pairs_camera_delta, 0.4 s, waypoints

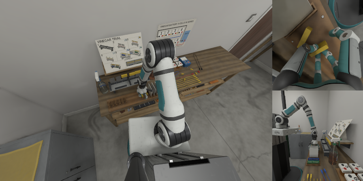R 63 41 991, 4 51 86, -94 30 -13, 15, tips 0 -10 147, 58 -19 147, 11 15 149, -10 15 149, -58 -19 147. Base. Head -5 58. Camera 892, 0 -53 -85

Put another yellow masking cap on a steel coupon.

position x=-30 y=-24 z=-20 rotation rx=+0.6 ry=+4.1 rz=+8.7 grip=-15 thumb thumb_x=+0 thumb_y=+5 thumb_z=-3 index index_x=+0 index_y=+0 index_z=+0 middle middle_x=-1 middle_y=-3 middle_z=-2 ring ring_x=+0 ring_y=-4 ring_z=-1 little little_x=+0 little_y=+0 little_z=+1 | base forward=+0 left=-1 turn_left=+0.0
